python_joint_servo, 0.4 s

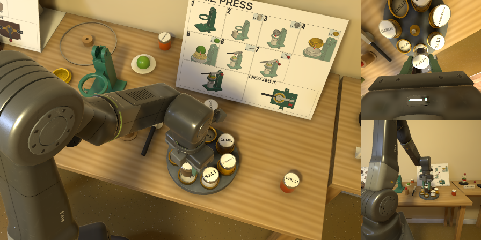R joints -38 27 105 0 48 8, 406 185 105, 0 0 -100, 50 -87 0, 41. Torso joints 481. Base. Camera 296 -161 957, 12 48 -87, 97 -26 0
arm.servo_j([-0.657, 0.475, 1.828, -0.002, 0.838, 0.138])
arm.gripper.move(0.041)
torso.move(0.481)
base.move(0.000, 0.000, 0.000)

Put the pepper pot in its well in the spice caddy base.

arm.servo_j([-0.659, 0.490, 1.839, 0.002, 0.812, 0.136])
arm.gripper.move(0.029)
